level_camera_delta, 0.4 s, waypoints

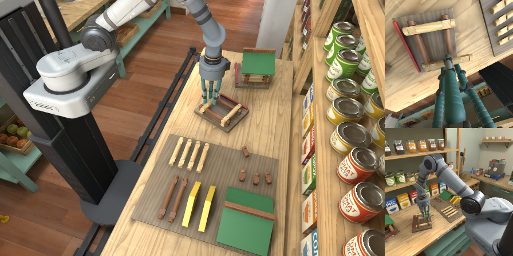R 73 715 768, 0 100 0, -12 0 -99, 30. Base. Camera 814, 0 76 65, 100 1 0

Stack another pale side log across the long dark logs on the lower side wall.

R501527545501507500492
